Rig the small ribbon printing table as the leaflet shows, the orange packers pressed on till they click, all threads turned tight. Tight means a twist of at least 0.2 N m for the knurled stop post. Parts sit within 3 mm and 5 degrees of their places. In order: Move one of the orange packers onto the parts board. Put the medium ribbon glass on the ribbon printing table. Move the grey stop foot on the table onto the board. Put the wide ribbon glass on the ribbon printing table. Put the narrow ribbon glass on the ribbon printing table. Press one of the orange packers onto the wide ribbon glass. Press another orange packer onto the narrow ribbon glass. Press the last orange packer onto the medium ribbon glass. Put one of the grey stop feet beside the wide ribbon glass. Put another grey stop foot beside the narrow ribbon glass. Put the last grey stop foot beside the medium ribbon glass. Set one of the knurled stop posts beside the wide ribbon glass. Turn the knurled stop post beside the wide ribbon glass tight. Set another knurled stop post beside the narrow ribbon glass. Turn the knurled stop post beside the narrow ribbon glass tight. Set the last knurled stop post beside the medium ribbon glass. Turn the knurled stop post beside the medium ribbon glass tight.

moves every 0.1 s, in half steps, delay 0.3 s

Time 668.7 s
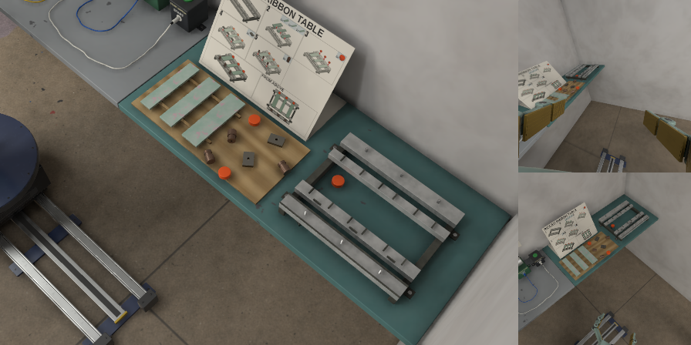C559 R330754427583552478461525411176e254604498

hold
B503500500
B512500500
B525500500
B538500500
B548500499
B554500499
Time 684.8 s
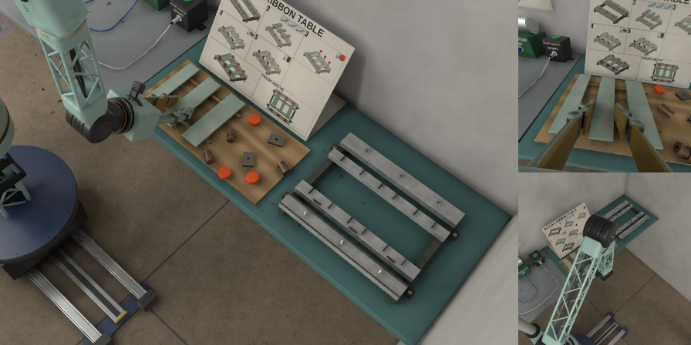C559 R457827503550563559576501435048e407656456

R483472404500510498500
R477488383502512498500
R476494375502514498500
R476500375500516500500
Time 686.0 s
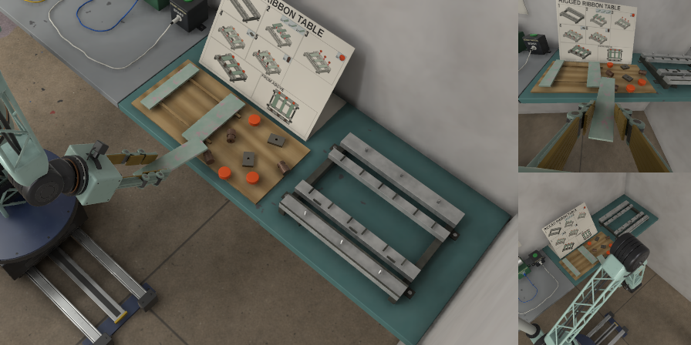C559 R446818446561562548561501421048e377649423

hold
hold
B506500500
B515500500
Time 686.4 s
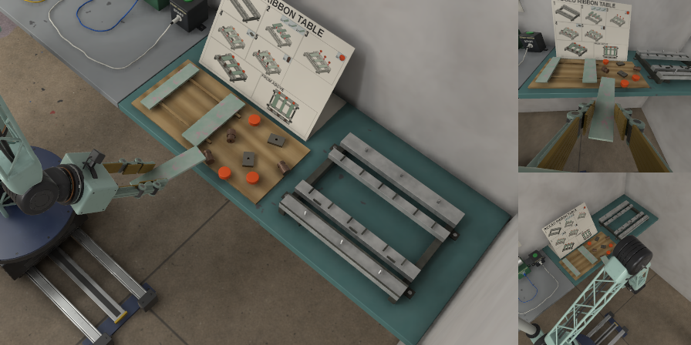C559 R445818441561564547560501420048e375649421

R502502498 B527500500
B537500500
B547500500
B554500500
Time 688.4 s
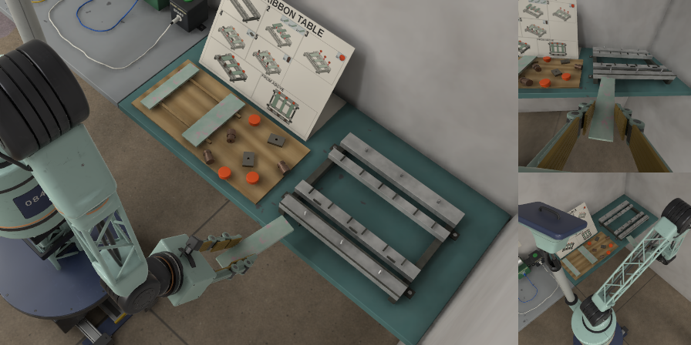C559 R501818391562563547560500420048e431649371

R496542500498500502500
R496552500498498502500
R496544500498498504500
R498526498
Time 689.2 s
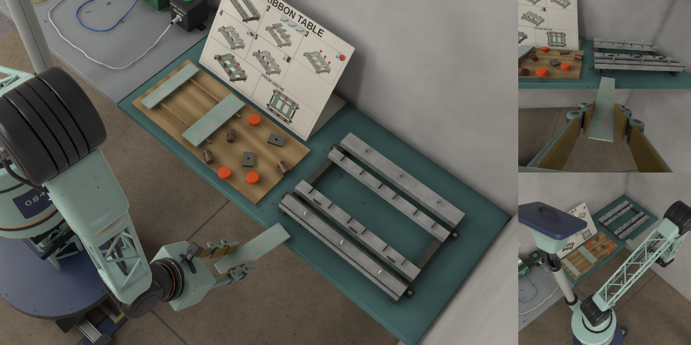C559 R500829391560565547561501421048e435657366

hold
R511498513
R524498526
R531502529
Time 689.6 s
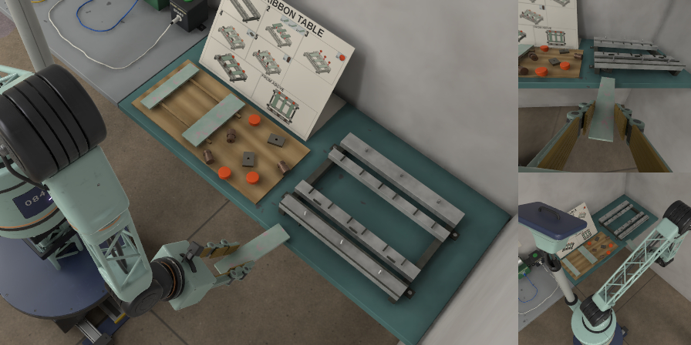C559 R500828391560566546561500421048e435657367

R532502525
R532500523
R534500525
R534498525
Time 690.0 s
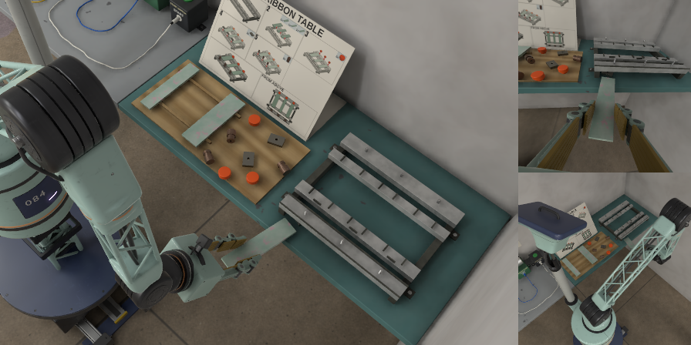C559 R505829396559566546561500421048e439657370

R534498525
R534498525
R536500526
R536500526
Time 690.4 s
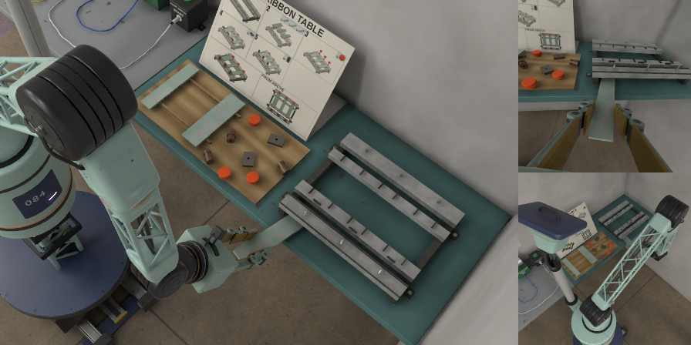C559 R512829401559566546561501421048e444657376

R534498525
R532498525
R534498525
R534500523
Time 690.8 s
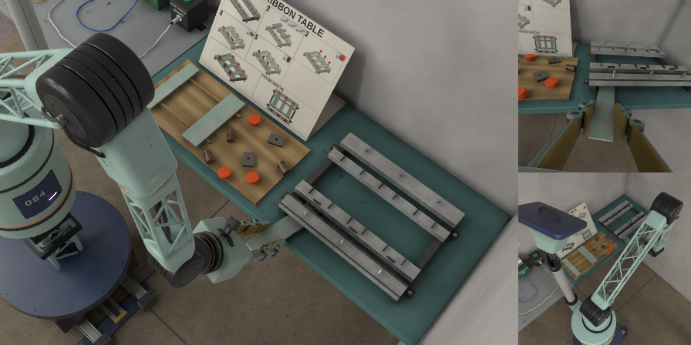C559 R520829407559566546561501421048e450658382

R528500521
R517498512
hold
hold
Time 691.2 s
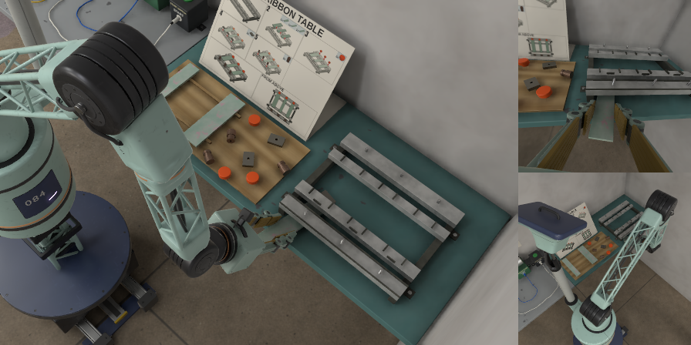C559 R527829412559566546561501421048e454658387

hold
hold
hold
R477498484
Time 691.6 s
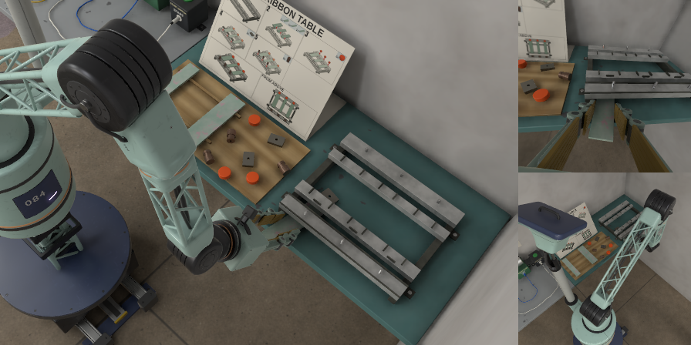C559 R528829413560566546561500421048e455658389

R455498467
R438496454
R434500451
R429500449
R431498449
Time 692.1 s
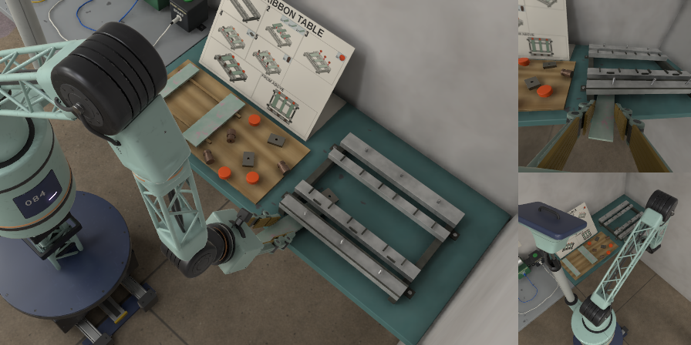C559 R524828410560566545560500420048e452657385

R440498456
R451494465
R472470479
R493442493
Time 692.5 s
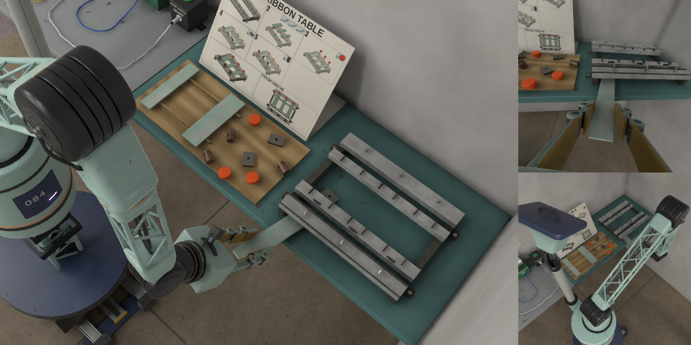C559 R509828399561565546560500420048e443657374

R508418501
R522410502500496500500
R552422503502494498500
R586446504502492496500
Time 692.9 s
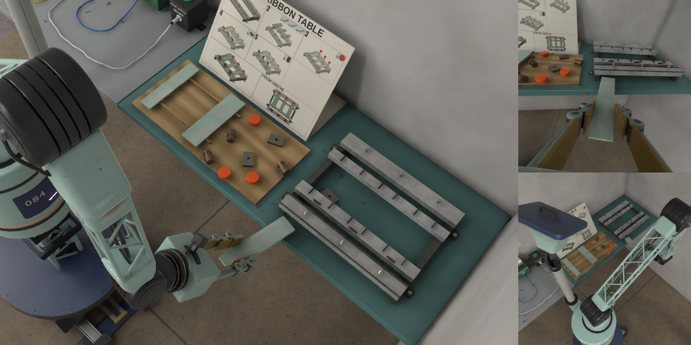C559 R503822394560565546560500420048e435651372

R612472505502492496500
R620486506503494494500
R624494508501498494500
R624498508501498492500
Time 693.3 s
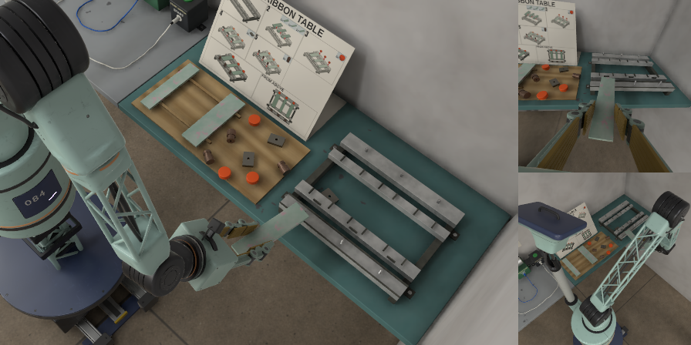C559 R513806395557566548564501423048e432641384

R624498508501496492500
R626500506501496492500
R626500506503496494500
R626498506501498494500
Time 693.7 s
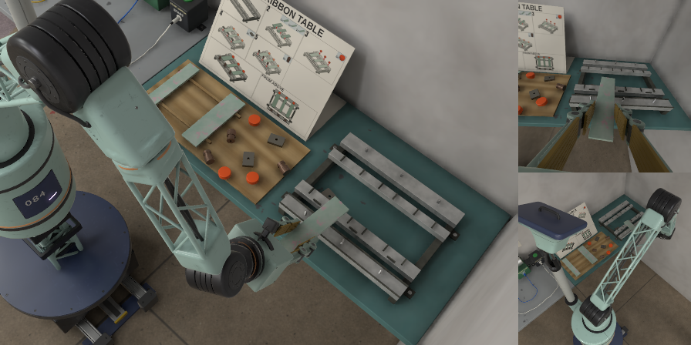C559 R539804396554566552568502427048e444648388

R626500506501498492500
R624500508501498492500
R620502506503500492500
R612506507503500492500
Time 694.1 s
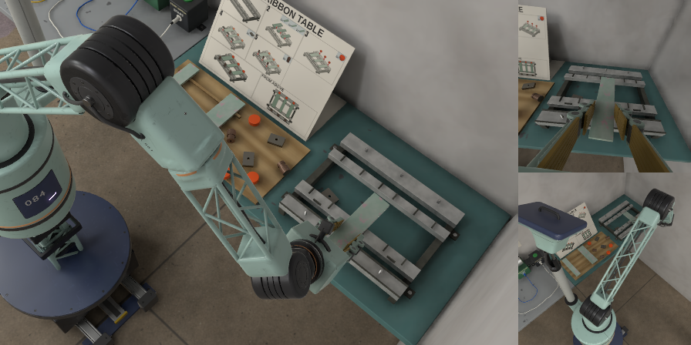C559 R566804398551566556573502432048e458659391

R598516506501500490500
R580528506
R546542502503502492500
R516548500
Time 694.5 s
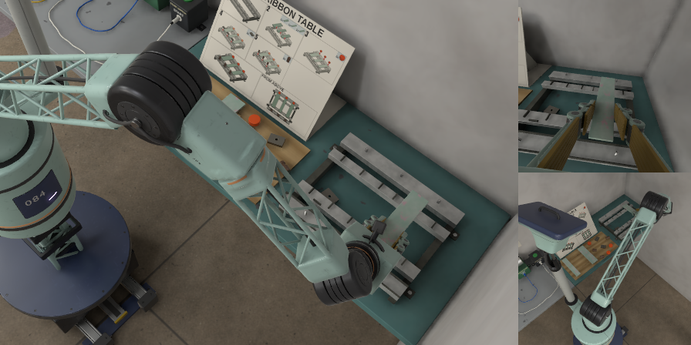C559 R591805399548565559576502435048e470674393

R500532498
R498512498
hold
hold
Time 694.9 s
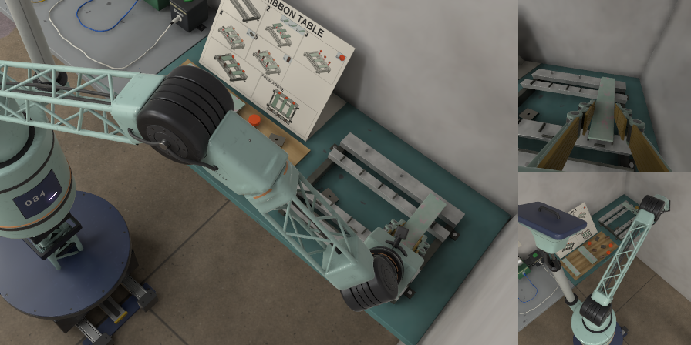C559 R602813400549564560577501436048e478686392

R502508502
R504514502500500500500
R504518502
R500516500
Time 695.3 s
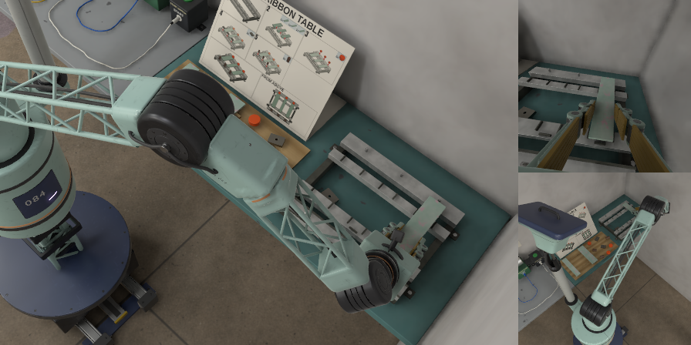C559 R602814400550563559576500435048e478687392

R496510496
R495504493
hold
R498500498500500502500
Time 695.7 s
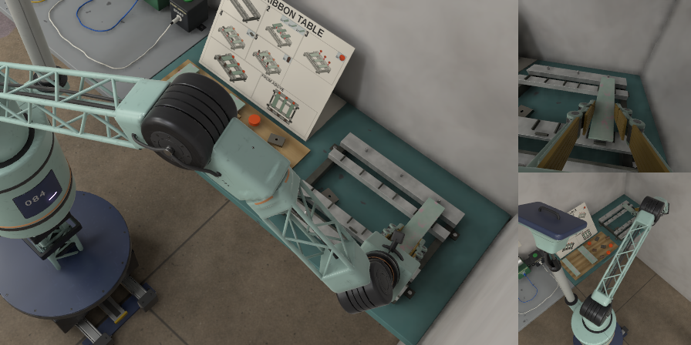C559 R603818400550563559576500435048e479689392

hold
hold
R498500498498500500517
hold
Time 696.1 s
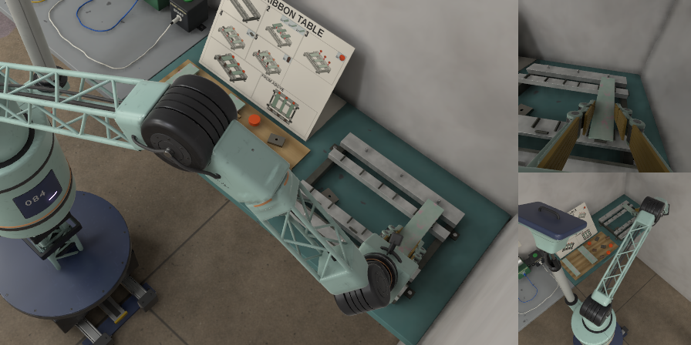C559 R602818400550563559576500435048e479689391

hold
hold
hold
hold
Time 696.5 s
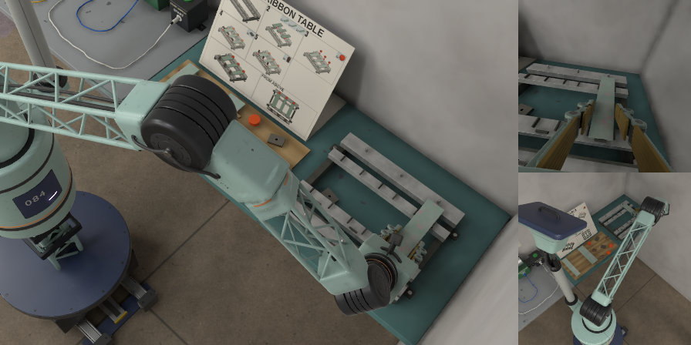C559 R602818399550563559576500435060e479689391

hold
R500474502
R498448504498496500500
R485438515485476492500
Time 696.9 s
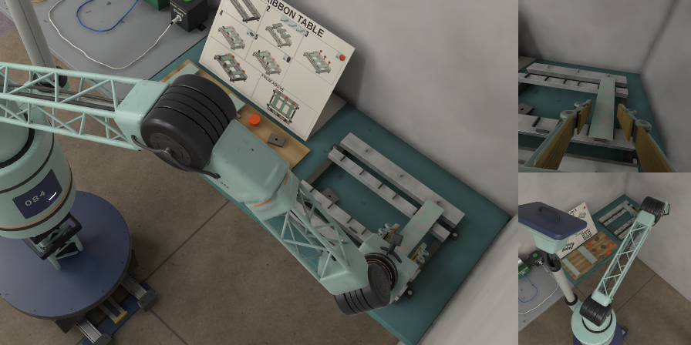C559 R602818399550563559576500435065e479689391

R475452528471454485500
R466468539467440485500
R462482542467434485500
R462494542467432487500
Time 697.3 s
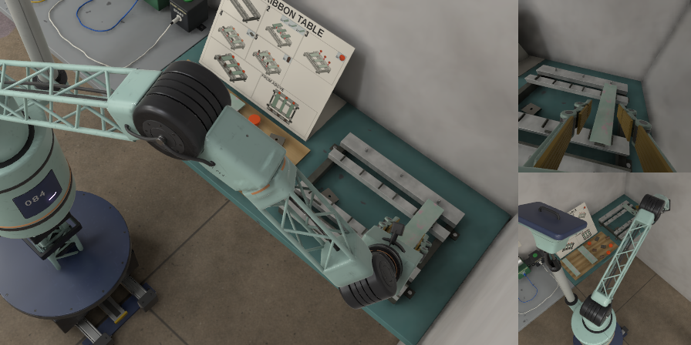C559 R600809401547566559582492444065e477683393

R462498542467430487500
R462500540467428489500
R464502539469426491500
R466502537471426493500
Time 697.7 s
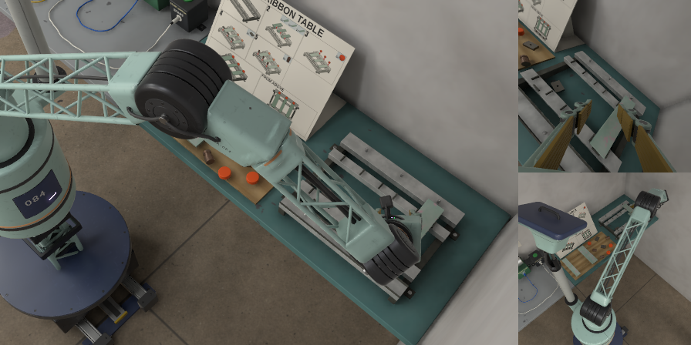C559 R592805410527576559596472491065e477679400

R464504537470426495500
R464502537472426497500
R466502537472426501500
R468502535474426503500
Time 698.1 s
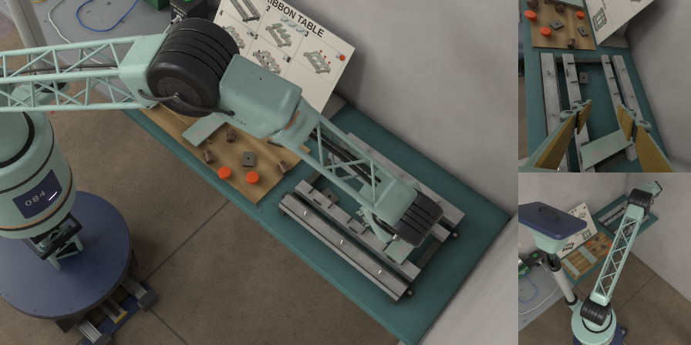C559 R585805418506587549582468547065e480677410

R466502537477428508500
R467502533479430510500
R471504533479434512500
R469504533481436514500
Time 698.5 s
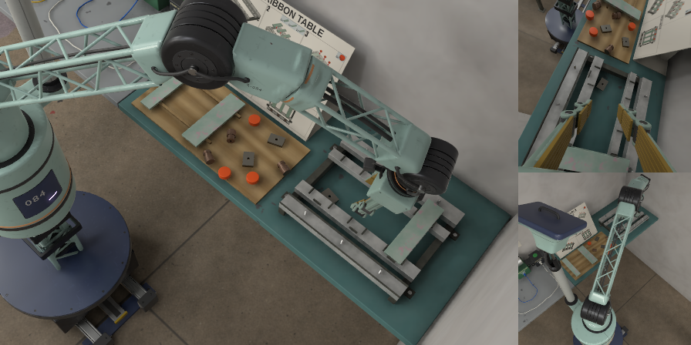C559 R577805425486594530545479587065e484677423

R471504533480438516500
R471506529482442518500
R471508531484446521500
R473516528486450521500
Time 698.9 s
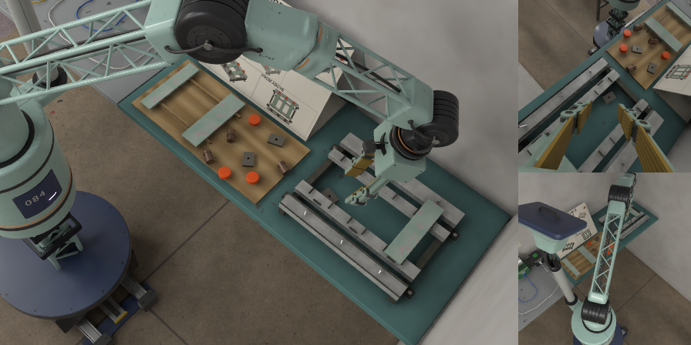C559 R571806432470595507500493600065e488678438

R477520526486454521500
R482528518486458521500
R489534513488462521500
R493542505490472517500
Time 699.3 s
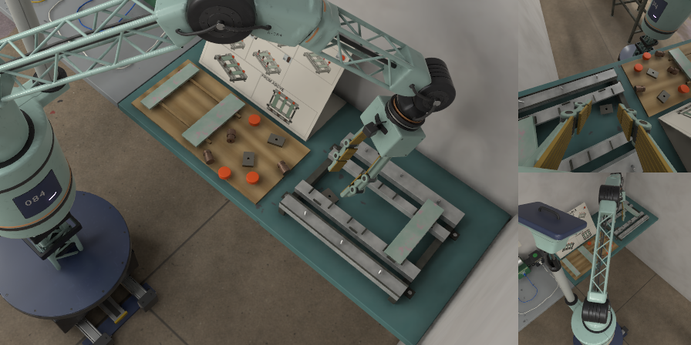C559 R565808438461591484463500593065e491680452

R498542502493482511500
R498526500
R500510500
hold
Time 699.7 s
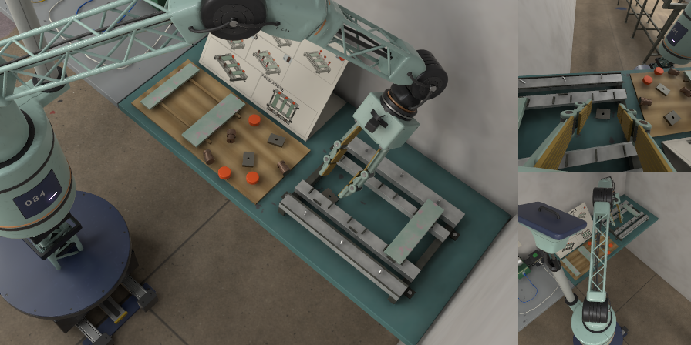C559 R563815440456584468442500581065e495689463

R500502500500500500500
R498498500
R500484500500510500500
R500472500502522498500
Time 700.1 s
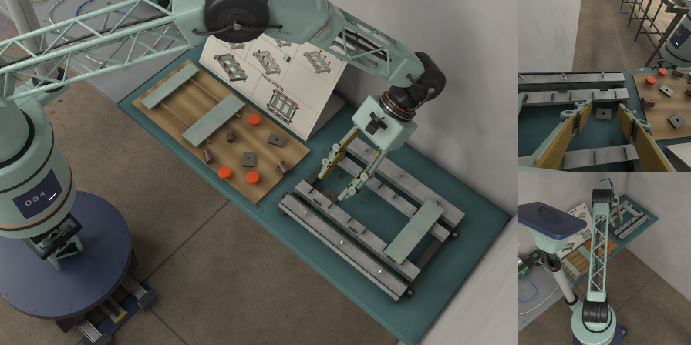C559 R563817440455583466440500580065e496692464

R500476500502538496500
R498482500502552496500
R500490500505560494500
R500492500505564494500
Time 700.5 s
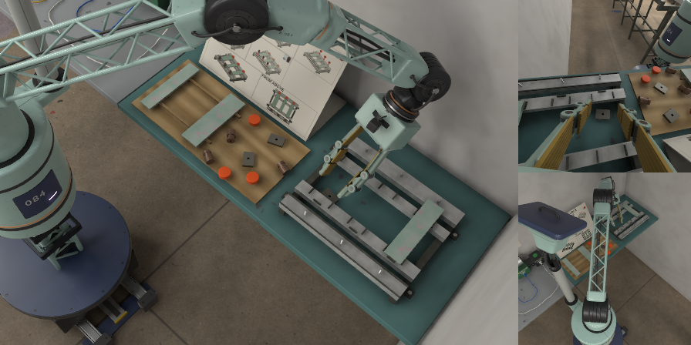C559 R563813440453583471449501586065e496692463

R500490500505566494500
R500492502503568494500
R498490500503570492500
R500492500503572492500
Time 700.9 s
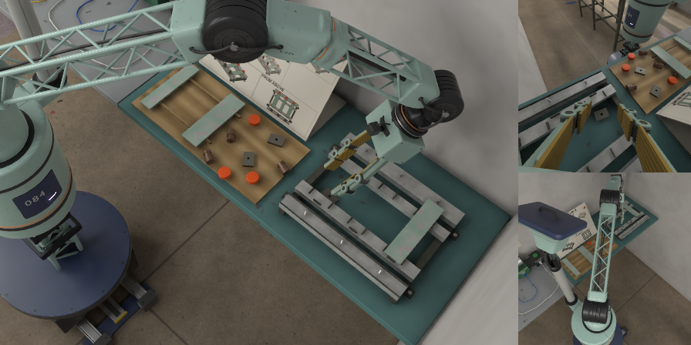C559 R563811440449586494490502600065e497693452

R500494498501574492500
R500498500499574492500
R500498500499572490500
R500502498497566492500
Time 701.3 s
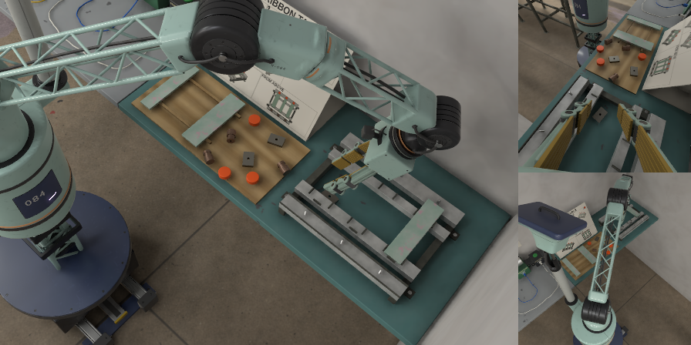C559 R562809440456588518540502592065e493687441

R500504498497562494500
R502506500497558494500
R500504498497556494500
R500504500494554495500
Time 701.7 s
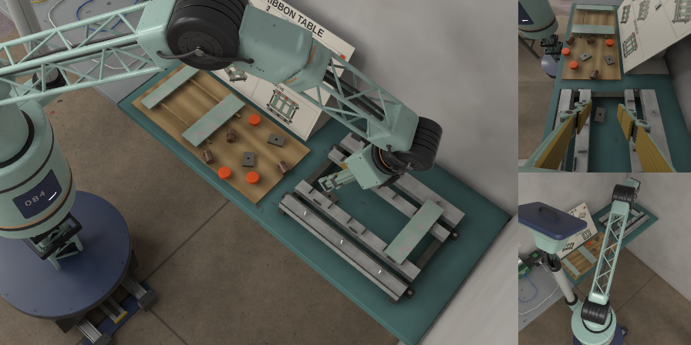C559 R562810440473591533580502561065e485675433

R500504500494552497500
R500506498494550497500
R502506498494550497500
R500504500494548499500
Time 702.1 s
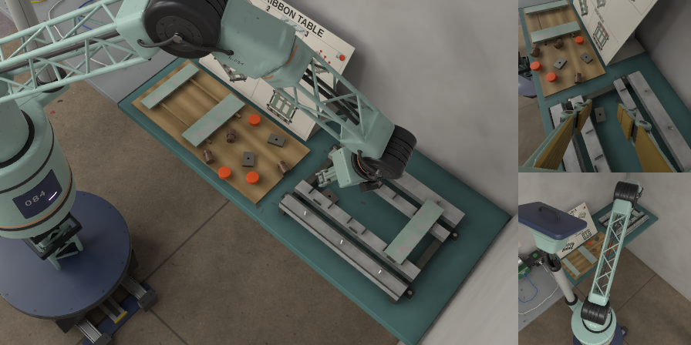C559 R562811441490592537597501523065e478665430

R502504500494546499500
R500506500494546499500
R500506500494546501500
R500504500494544501500
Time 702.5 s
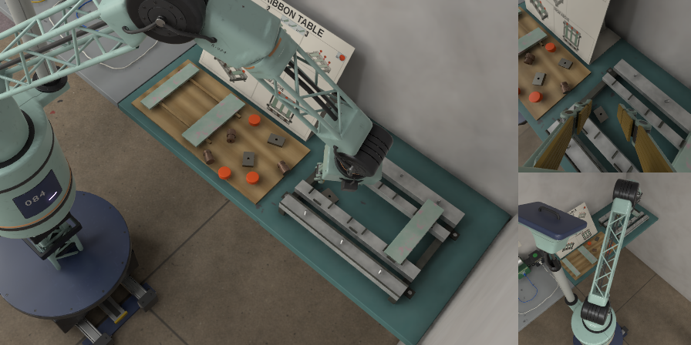C559 R563813440504594535599501486065e472657430

R502506500494542501500
R500506500494540501500
R500504500494536501500
R500506500496532502500
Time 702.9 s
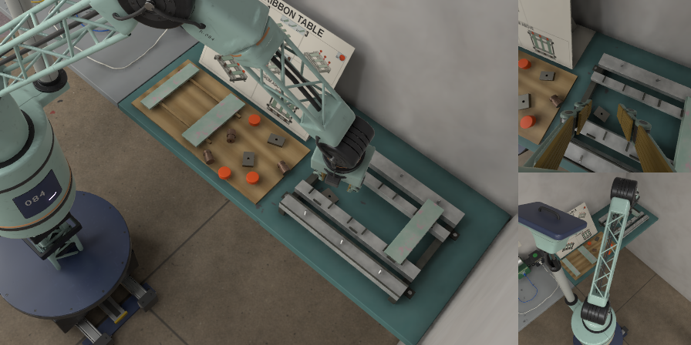C559 R563814440514595528589501454065e468652433

R500506500496530502500
R500506498496528502500
R500508500498526502500
R500514500498520502500
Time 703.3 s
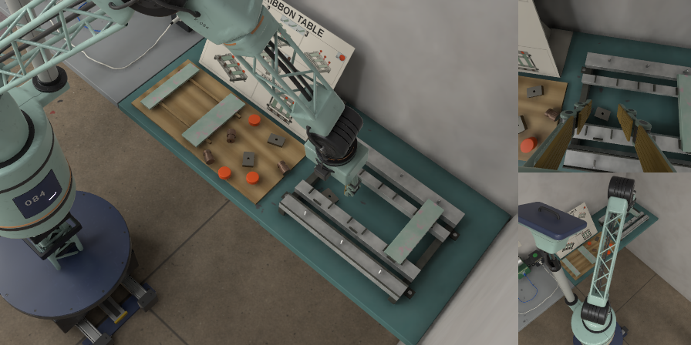C559 R563815440519596521573500432065e466649436

R500512500498512502500
hold
hold
R502522502
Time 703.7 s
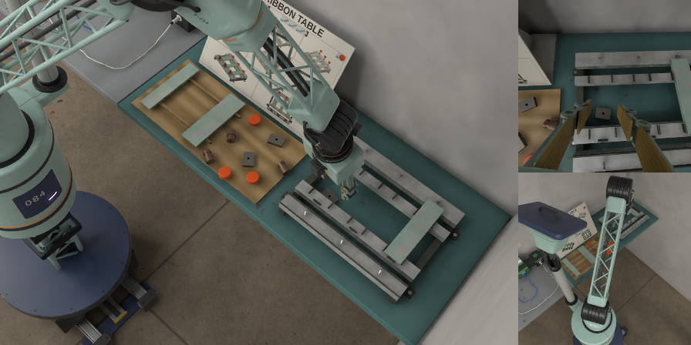C559 R563818440521596516560500420065e466649439

R504546504498500500500
R504558502
R500548500
R498526498
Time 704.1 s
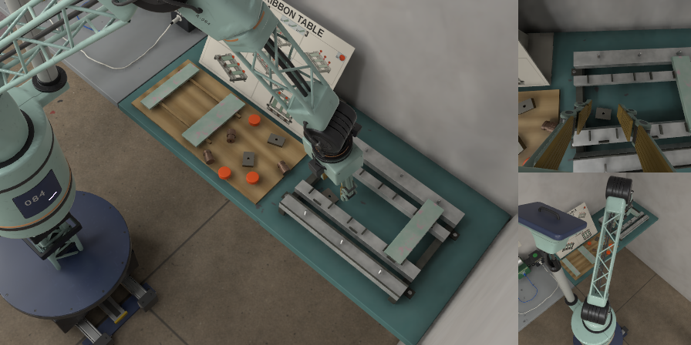C559 R563821440521597516560500420065e467650439

R500510500
hold
hold
R500500500500500500464
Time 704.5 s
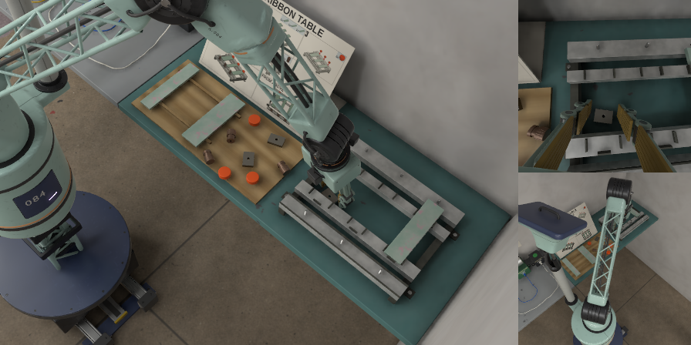C559 R563829440521597515560500420065e472656439

hold
hold
hold
hold
hold
